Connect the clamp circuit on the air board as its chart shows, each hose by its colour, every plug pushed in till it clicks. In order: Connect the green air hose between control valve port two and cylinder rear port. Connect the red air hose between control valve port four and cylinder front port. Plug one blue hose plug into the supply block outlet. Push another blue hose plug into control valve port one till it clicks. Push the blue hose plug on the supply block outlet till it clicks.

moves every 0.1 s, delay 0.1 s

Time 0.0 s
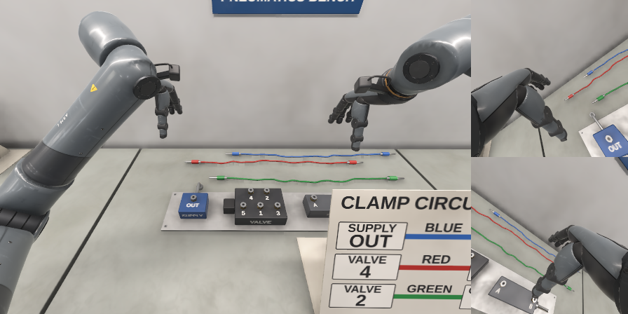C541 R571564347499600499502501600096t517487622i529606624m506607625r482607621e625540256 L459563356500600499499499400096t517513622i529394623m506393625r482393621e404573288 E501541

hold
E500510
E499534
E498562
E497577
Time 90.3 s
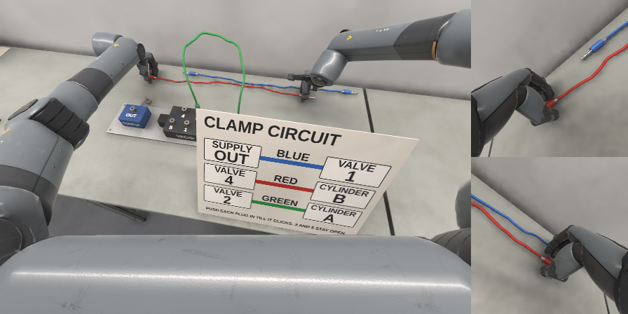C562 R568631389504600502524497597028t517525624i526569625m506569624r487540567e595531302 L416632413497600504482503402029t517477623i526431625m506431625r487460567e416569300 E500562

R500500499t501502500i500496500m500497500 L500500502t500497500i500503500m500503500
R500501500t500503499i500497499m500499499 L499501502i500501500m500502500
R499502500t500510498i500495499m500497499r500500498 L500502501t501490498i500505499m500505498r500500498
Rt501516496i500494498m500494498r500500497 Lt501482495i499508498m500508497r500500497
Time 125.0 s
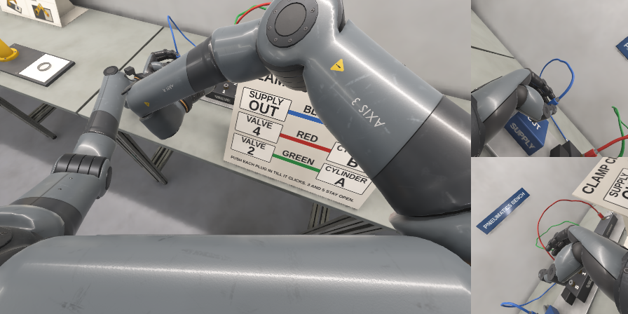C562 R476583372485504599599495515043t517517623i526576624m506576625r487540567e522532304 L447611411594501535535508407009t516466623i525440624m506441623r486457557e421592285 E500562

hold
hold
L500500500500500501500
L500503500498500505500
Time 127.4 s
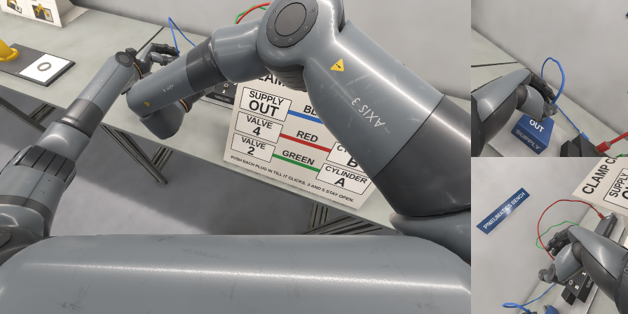C562 R476583372485504599599495515043t517517623i526576624m506576625r487540567e522532304 L448609411589532533533507406008t517466624i525442625m506441625r487460567e406584283 E500562

L501500500t500499500i499506500
L501503501t500500499i499507499m500499499
L501507501i499508498
L501513501t500491498i500506498m500503499
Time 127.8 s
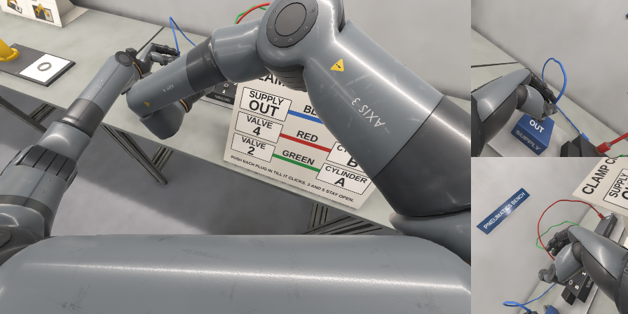C562 R476583372485504599599495515043t517517623i526576624m506576625r487540567e522532305 L448609412589532534533507406007t518467624i524446625m506440624r487460567e407584284 E500562

L501518501t500489498m500504499r500500498
L501523501
L501527501r500500498
L502528502r500500498
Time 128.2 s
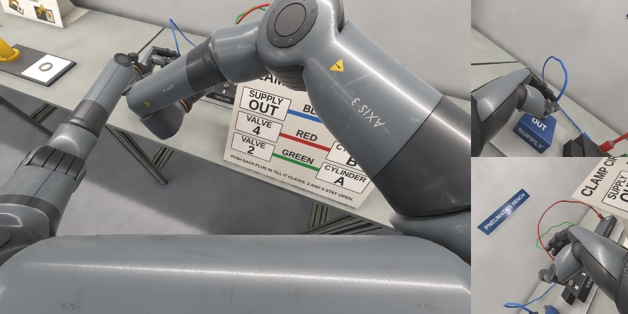C562 R476583372485504599599495515043t517517623i526576624m506576625r487540567e522532306 L447613413589531534533508406004t524464624i524443626m506443624r487459565e411587286 E500562

L502526504
L503522503
R501503505
hold
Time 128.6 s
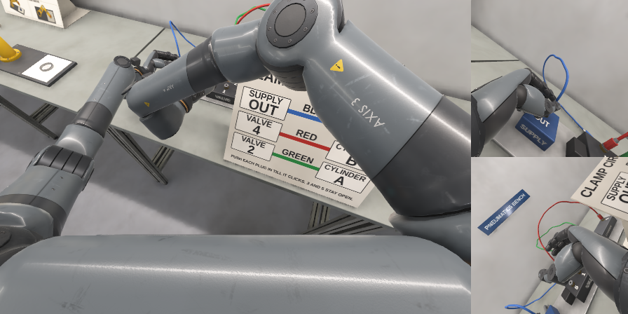C562 R476583372485503599599495515043t517517623i526576624m506576625r487540567e522532307 L447614413589530534533509406004t525464624i524443626m506443624r487459563e413588288 E500562

hold
L501511502t495492498
L500502500t495494498i500506498r500500501
L501501500t495502499i500498499m500496500r500500502
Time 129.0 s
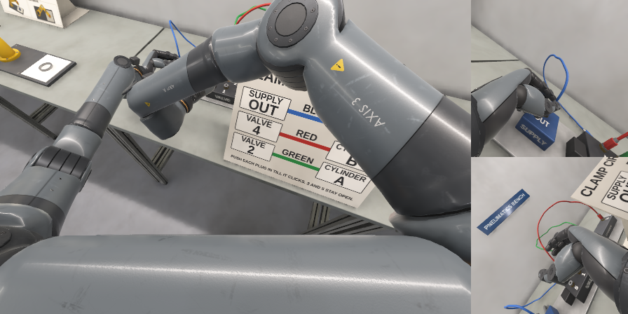C562 R477583372485504599599495515043t517517623i526576624m506576625r487540567e522532306 L447614412589531534533508406004t525464624i524443626m506443624r487459563e412587286 E500562

R499500502 L500502500t494511500i501489499m500488501r500500503
Lt493512499i501487499m500488501
Lt492511499i501490499
R499501500 Lt496504499
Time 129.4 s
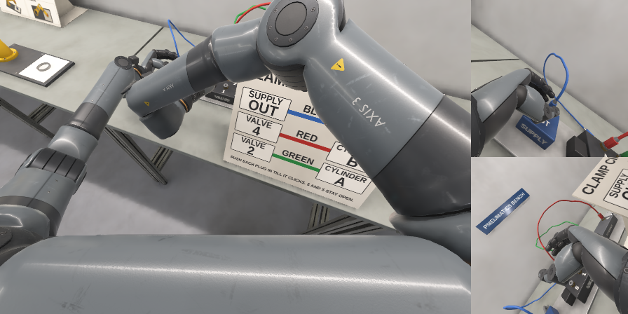C562 R476583372485504599599495515043t517517623i526576624m506576625r487540567e522532304 L447614411589532533533507406025t519474624i525433625m506432624r487460566e410587284 E500562

L499500500t499500500i500499500
L499499499
L500498499t501501500i500499500m500498500
L504491501
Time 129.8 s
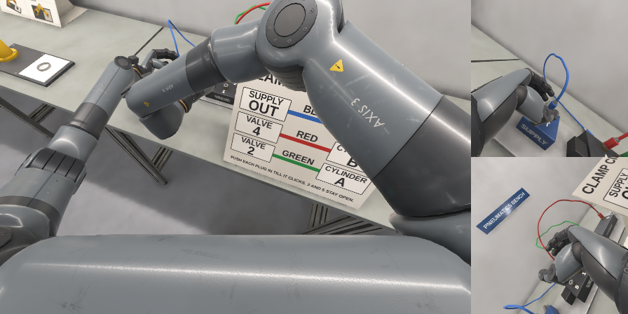C562 R476583372485504599599495515043t517517623i526576624m506576625r487540567e522532304 L447614411589532533533507406029t516476623i526430625m506430625r487459566e410587284 E500562

L508484502t500501500m500499500
R501500500 L514482504
L516485504t500498500i500502500m500503500e496490506
L513491503t500496500i500504500m500505500e497492505
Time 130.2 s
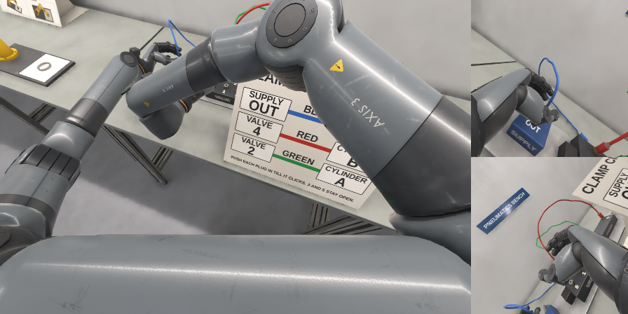C562 R476583372485504599599495515043t517517623i526576624m506576625r487540567e522532304 L451608412589532533533507406031t517477623i526429624m506429625r487459566e408584284 E500562

L508496502t500496500i500504500m500505500
L504499501t500496500i500503500
Lt500496499m500502499
Lt500500501i500501500m500501500
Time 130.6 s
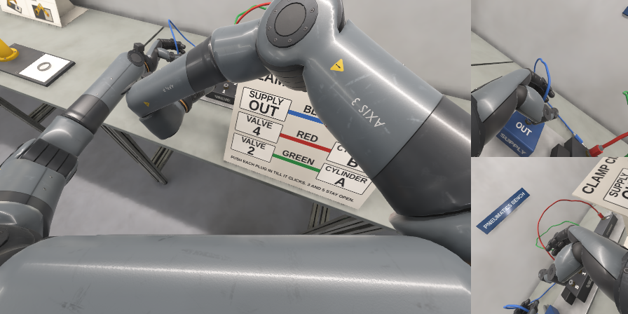C562 R476583372485504599599495515043t517517623i526576624m506576625r487540567e522532304 L454606413589532533533507406020t517471623i525434624m506435624r487459566e407582286 E500562

Lt500499500i500501500m500502500
Lt501490497i500506498m500506498r500500498
Lt500496500i500504500m500504500r500500501
Lm500503501r500500501
Lt500501501i500501501m500502501
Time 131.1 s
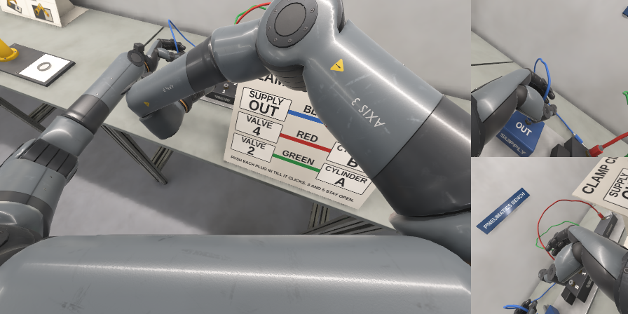C562 R476583372485504599599495515043t517517623i526576624m506576625r487540567e522532304 L454606413589532533533507406012t517468623i525438624m506440625r487460567e407582286 E500562

Lt500498500i500504500m500504500
Lt500496500i500504500m500505500
Li500504500m500505500
Lt500497500i500504500m500505500
Lt500497500i500505500m500505500
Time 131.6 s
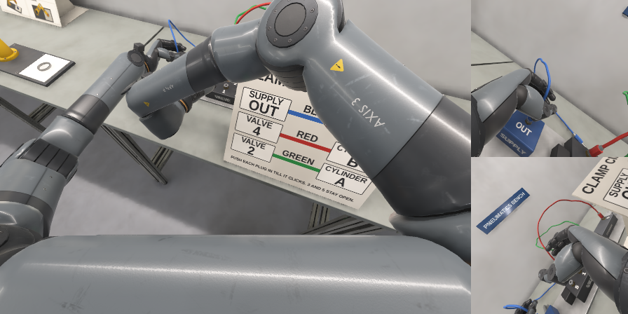C562 R476583372485504599599495515043t517517623i526576624m506576625r487540567e522532304 L454606413589532533533507406003t517464623i524443625m506446625r487459567e407582286 E500562

Lt500497500i500505500m500505500
Lt500497500i500505500m500505500
Lt500496501i500505500
Lt500496500i500505499
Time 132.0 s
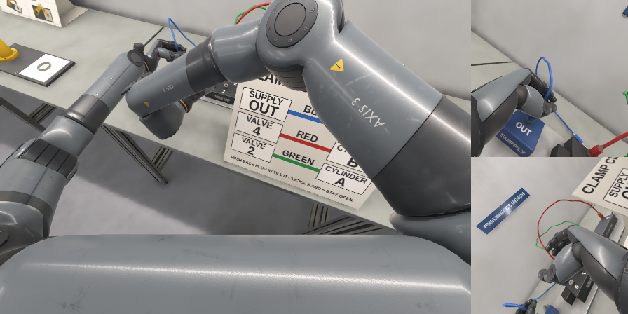C562 R476583372485504599599495515043t517517623i526576624m506576625r487540567e522532304 L454606413589532533533507406000t517461623i524448625m506451625r487459567e407582286 E500562

Lt500494500
Lt500492499m500503499
Lt502483494i499509497m500508496r500500498
Lt504472488i499515494m500513492r500500497
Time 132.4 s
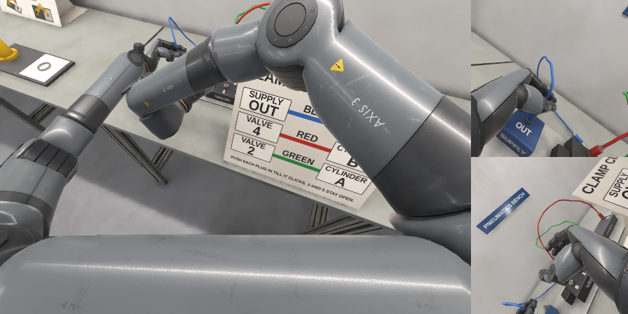C562 R476583372485504599599495515043t517517623i526576624m506576625r487540567e522532304 L454606413589532533533507406000t516459625i524448625m506451626r487459567e407582286 E500562

Lt505468484i498519492m500515490
Lr500500497
Lr500500497
Lt505470485r500500497
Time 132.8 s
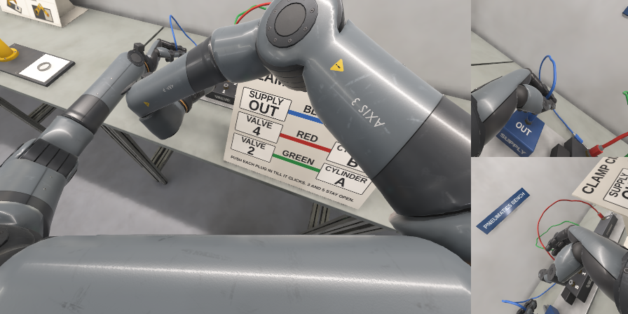C562 R476583372485504599599495515043t517517623i526576624m506576625r487540567e522532304 L454606413589532533533507406000t516457624i524449625m506454624r487459563e407582286 E500562

Lr500500497
L500495500
L499485501500501500500r500499497
L498472503500503501500
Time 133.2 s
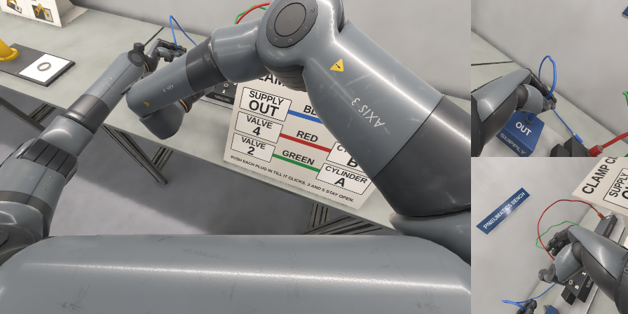C562 R476583372485504599599495515043t517517623i526576624m506576625r487540567e522532304 L454605413589532533532506406000t516457624i524449625m506454624r487459560e407581286 E500562

L498458504500504501500r500499498
L497451502499504502500r500499498
L496448501499506505500r500499499
L496453500498508508500
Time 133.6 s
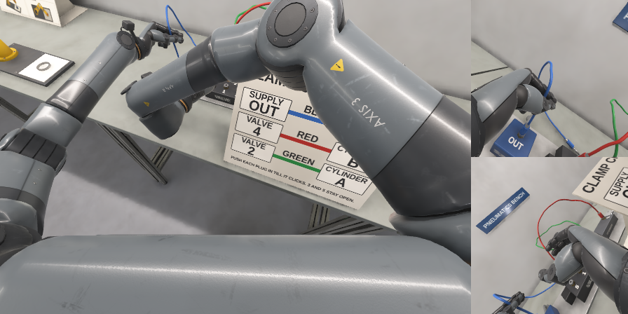C562 R476583372485504599599495515043t517517623i526576624m506576625r487540567e522532304 L453591414590534528528506404000t516457624i524449625m506454624r487458557e404575287 E500562

L497454499497509511500e495467512
L497454498498509514500e496464512
L498456495498509516500
L499453493499510517500
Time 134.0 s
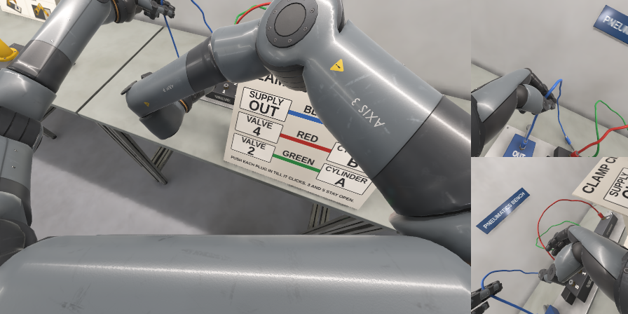C562 R476584372485504599599495515043t517517623i526576624m506576625r487540567e522532304 L452570413585551513512506401000t516457624i524449625m506454624r486457557e402558293 E500562

R501498498 L499453491499510519500
L499453490500509519500
L500453489500509519500
L502470488499510520500
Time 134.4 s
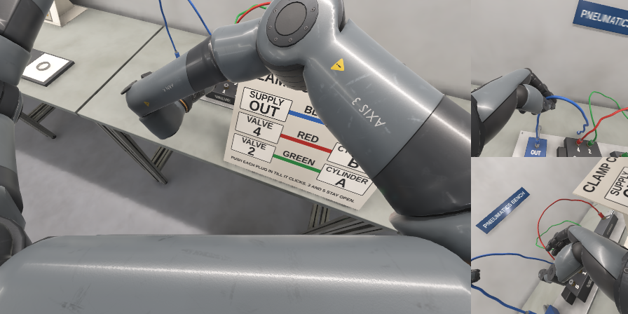C562 R476583372486504599599495515043t517517623i526576624m506576625r487540567e522532304 L451551409569572502496507400000t516457624i524449625m506454624r486457557e406544299 E500562

L503475490500510520500
L502478492501508519500
L503478491501507516500
L503481491501506513500
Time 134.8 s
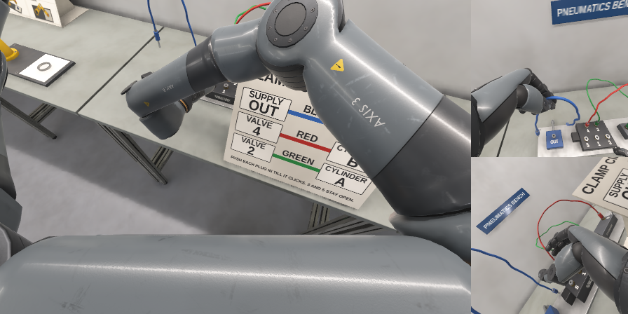C562 R476583372486504599599495515043t517517623i526576624m506576625r487540567e522532304 L451541405545589495481504402000t516457624i524449625m506454624r486457557e410533301 E500562

L502486493501505509500
L501493497500503506500
L500498500
hold
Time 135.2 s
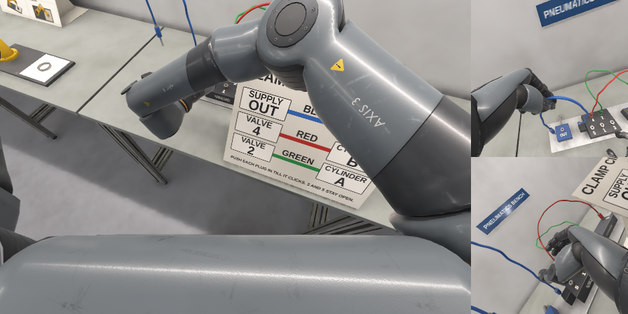C562 R476583372485504599599495515043t517517623i526576624m506576625r487540567e522532304 L451535403533594493475502403000t516457624i524449625m506454624r486457557e413530303 E500562

hold
hold
hold
hold
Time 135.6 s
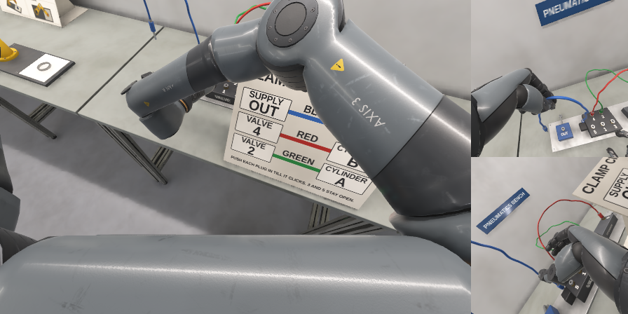C562 R476583372485504599599495515043t517517623i526576624m506576625r487540567e522532304 L451536403533594493475502403000t516457624i524449625m506454624r486457557e413530303 E500562

hold
hold
hold
hold
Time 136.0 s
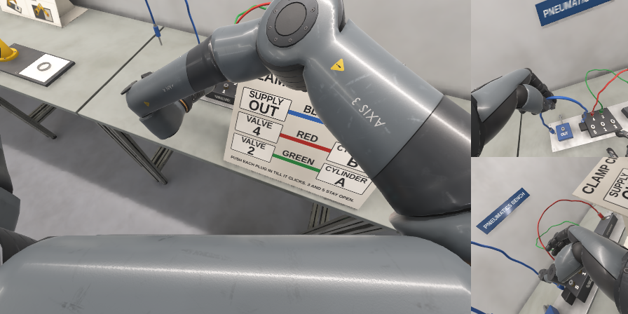C562 R476583372485504599599495515043t517517623i526576624m506576625r487540567e522532304 L451536403533594493475502403000t516457624i524449625m506454624r486457557e413530303 E500562

hold
hold
hold
hold
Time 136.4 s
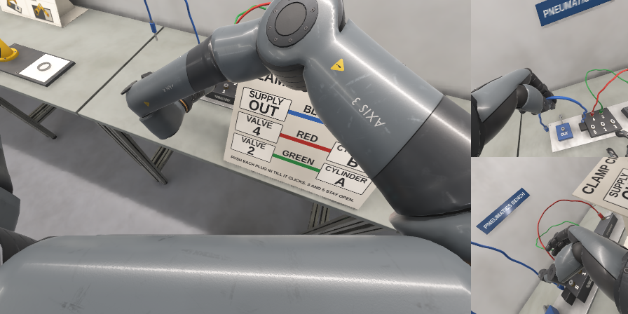C562 R476583372485504599599495515043t517517623i526576624m506576625r487540567e522532304 L451536403533594493475502403000t516457624i524449625m506454624r486457557e413530303 E500562

hold
hold
hold
hold
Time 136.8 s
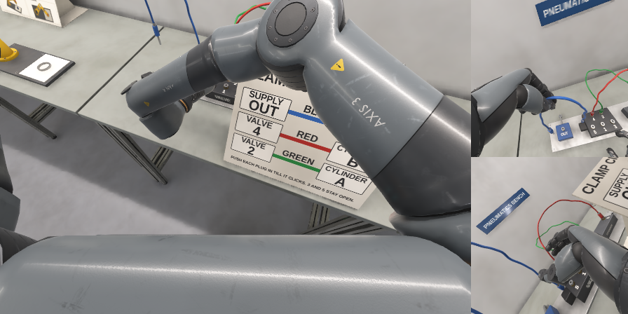C562 R476583372485504599599495515043t517517623i526576624m506576625r487540567e522532304 L451536403533594493475502403000t516457624i524449625m506454624r486457557e413530303 E500562

hold
hold
hold
hold
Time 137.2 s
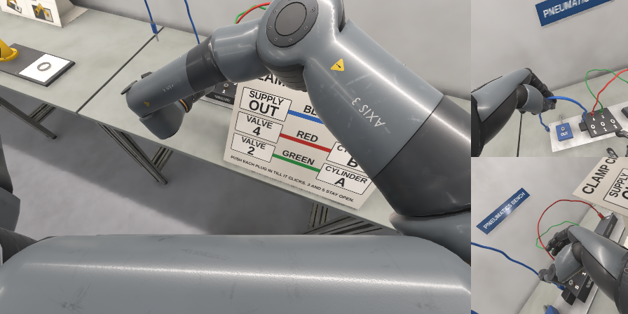C562 R476583372485504599599495515043t517517623i526576624m506576625r487540567e522532304 L451536403533594493475502403000t516457624i524449625m506454624r486457557e413530303 E500562

hold
hold
hold
hold
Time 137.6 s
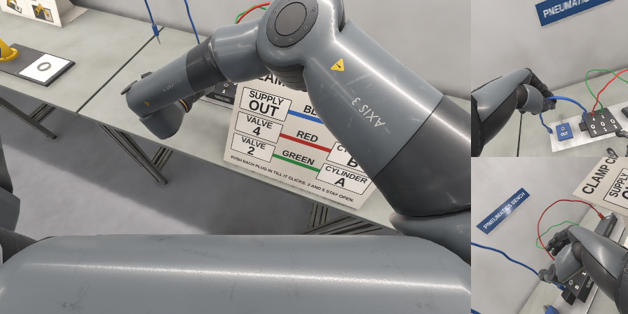C562 R476583372485504599599495515043t517517623i526576624m506576625r487540567e522532304 L451536403533594493475502403000t516457624i524449625m506454624r486457557e413530303 E500562

hold
hold
hold
hold
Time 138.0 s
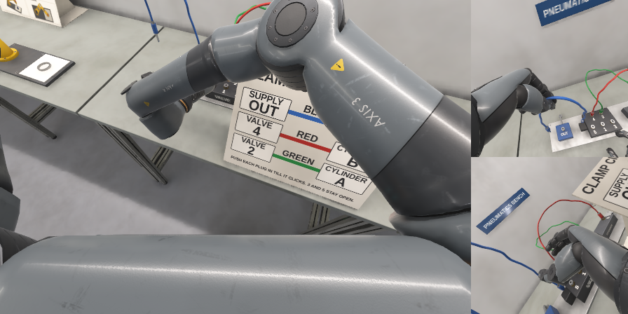C562 R476583372485504599599495515043t517517623i526576624m506576625r487540567e522532304 L451536403533594493475502403000t516457624i524449625m506454624r486457557e413530303 E500562

hold
hold
hold
hold
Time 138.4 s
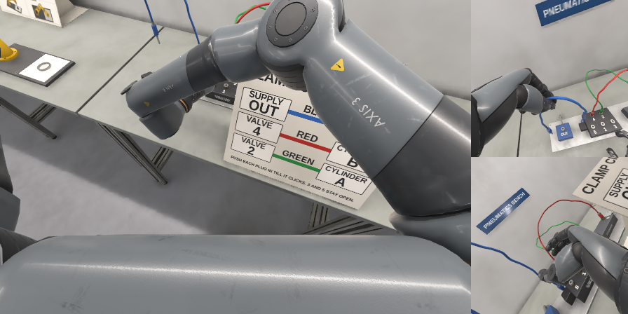C562 R476583372485504599599495515043t517517623i526576624m506576625r487540567e522532304 L451536403533594493475502403000t516457624i524449625m506454624r486457557e413530303 E500562

hold
hold
hold
hold
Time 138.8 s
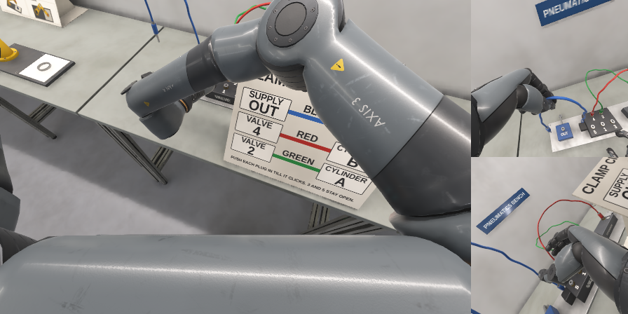C562 R476583372485504599599495515043t517517623i526576624m506576625r487540567e522532304 L451536403533594493475502403000t516457624i524449625m506454624r486457557e413530303 E500562

hold
hold
hold
hold
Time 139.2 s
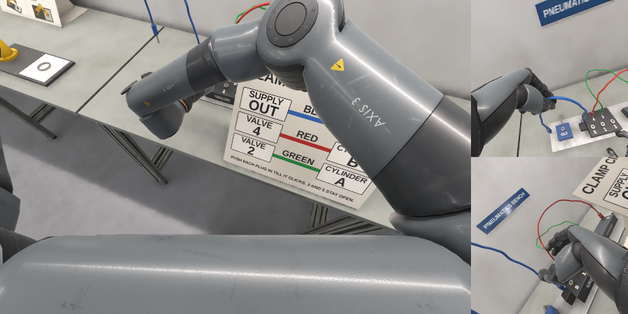C562 R476583372485504599599495515043t517517623i526576624m506576625r487540567e522532304 L451536403533594493475502403000t516457624i524449625m506454624r486457557e413530303 E500562

hold
hold
hold
hold
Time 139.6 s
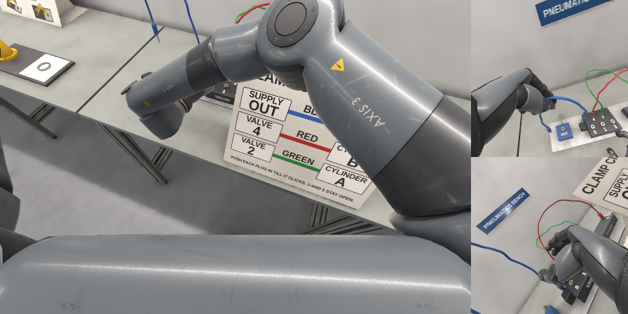C562 R476583372485504599599495515043t517517623i526576624m506576625r487540567e522532304 L451536403533594493475502403000t516457624i524449625m506454624r486457557e413530303 E500562

hold
hold
hold
hold
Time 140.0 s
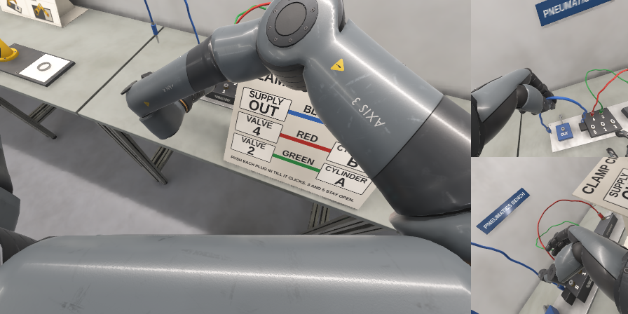C562 R476583372485504599599495515043t517517623i526576624m506576625r487540567e522532304 L451536403533594493475502403000t516457624i524449625m506454624r486457557e413530303 E500562

hold
hold
hold
hold
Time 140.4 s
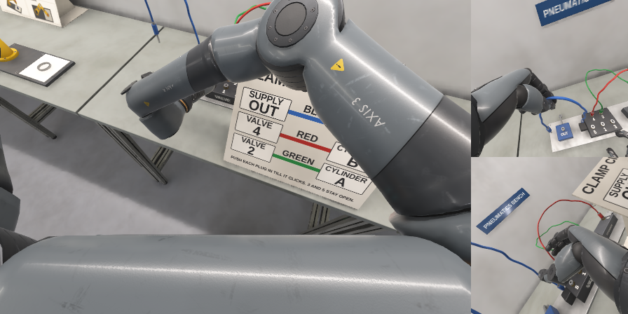C562 R476583372485504599599495515043t517517623i526576624m506576625r487540567e522532304 L451536403533594493475502403000t516457624i524449625m506454624r486457557e413530303 E500562

hold
hold
hold
hold
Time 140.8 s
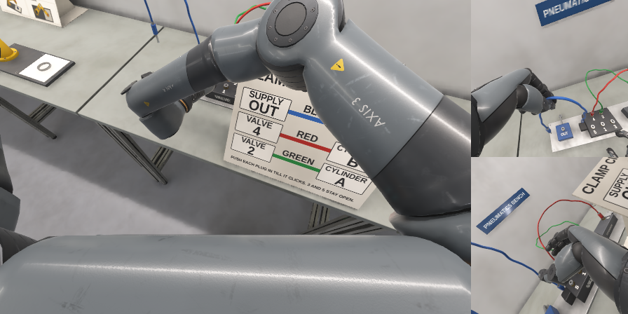C562 R476583372485504599599495515043t517517623i526576624m506576625r487540567e522532304 L451536403533594493475502403000t516457624i524449625m506454624r486457557e413530303 E500562

hold
hold
hold
hold
